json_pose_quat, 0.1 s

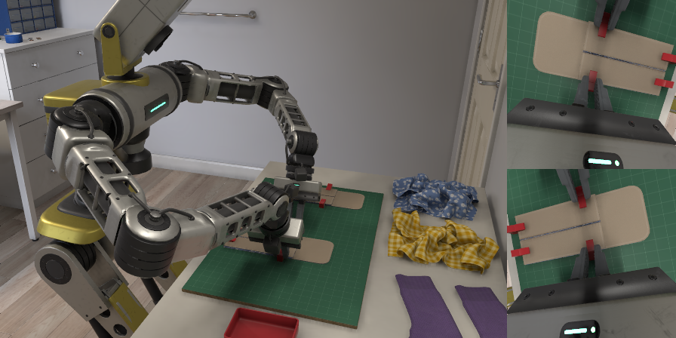R 405 -32 28, 2 51 -86, 100 -3 0, 12. L 409 77 29, -1 -42 -91, -100 4 0, 12. Base. Camera 595 -961 638, -24 89 -39, 96 27 0
{"right": {"position": [0.405, -0.032, 0.028], "rotation": [0.183, -0.693, -0.670, -0.192], "gripper": 0.012}, "left": {"position": [0.409, 0.077, 0.029], "rotation": [0.153, 0.678, -0.704, 0.148], "gripper": 0.012}, "base": [0.000, 0.000, 0.000]}

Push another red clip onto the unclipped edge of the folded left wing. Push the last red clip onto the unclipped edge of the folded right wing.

{"right": {"position": [0.405, -0.031, 0.027], "rotation": [0.183, -0.692, -0.671, -0.192], "gripper": 0.000}, "left": {"position": [0.409, 0.075, 0.028], "rotation": [0.154, 0.677, -0.704, 0.149], "gripper": 0.000}}
